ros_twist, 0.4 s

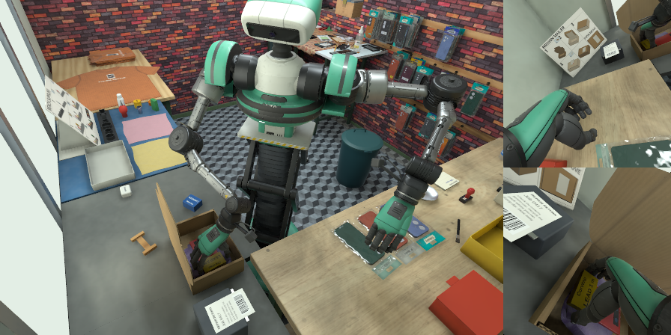R 507 -63 37, 0 0 -100, 78 -63 0, 85, tips 15 -3 124, 21 97 125, 3 97 125, -13 96 122, -28 96 107. L 398 382 219, -7 -5 -100, -93 37 5, 28, tips 15 -25 124, 21 -69 125, 4 -68 125, -12 -69 122, -28 -70 109. Base. Camera 980 205 869, -74 -23 -63, -31 95 2

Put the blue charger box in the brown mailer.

right_twist: {linear: {x: 0.000, y: 0.000, z: 0.066}, angular: {x: 0.00, y: 0.00, z: 0.02}}
right_gripper: {position: 0.085}
right_thumb: {thumb_x: 0.000, thumb_y: 0.000, thumb_z: 0.000}
right_index: {index_x: 0.000, index_y: 0.000, index_z: 0.000}
right_middle: {middle_x: 0.000, middle_y: 0.000, middle_z: 0.000}
right_ring: {ring_x: 0.000, ring_y: 0.000, ring_z: 0.000}
right_little: {little_x: 0.000, little_y: 0.000, little_z: 0.000}
left_twist: {linear: {x: 0.000, y: 0.000, z: 0.000}, angular: {x: 0.00, y: 0.00, z: 0.00}}
left_gripper: {position: 0.028}
left_thumb: {thumb_x: 0.000, thumb_y: 0.000, thumb_z: 0.000}
left_index: {index_x: 0.000, index_y: 0.000, index_z: 0.000}
left_middle: {middle_x: 0.000, middle_y: 0.000, middle_z: 0.000}
left_ring: {ring_x: 0.000, ring_y: 0.000, ring_z: 0.000}
left_little: {little_x: 0.000, little_y: 0.000, little_z: 0.000}
cmd_vel: {linear: {x: 0.000, y: 0.000}, angular: {z: 0.000}}
